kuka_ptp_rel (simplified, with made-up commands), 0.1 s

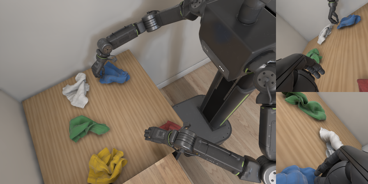R joints 37 43 -35 71 59 -55 -14, 601 -339 869, -4 -2 -100, 93 35 -5, 0, tips 12 34 104, 18 46 107, 3 45 106, -11 46 102, -23 47 92. L joints 30 56 -47 118 57 -47 2, 468 145 942, 12 -13 -99, -66 73 -17, 50, tips 13 -8 105, 18 -71 105, 4 -71 105, -11 -71 102, -23 -73 92. Torso joints 792. Base. Camera 567 368 1802, -11 -48 -87, -92 38 -9

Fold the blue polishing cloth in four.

R: PTP_REL {A1 -0.48, A2 0.16, A3 0.27, A4 0.24, A5 0.18, A6 0.76, A7 -0.18}
R: GRIP(10.4)
R: SET_thumb({thumb_x 0.1, thumb_y -5.1, thumb_z -0.1})
R: SET_index({index_x -0.2, index_y 3.6, index_z -0.7})
R: SET_middle({middle_x 0.0, middle_y 5.4, middle_z -0.8})
R: SET_ring({ring_x 0.0, ring_y 6.0, ring_z 0.0})
R: SET_little({little_x 0.0, little_y 5.2, little_z 0.0})
L: GRIP(49.9)
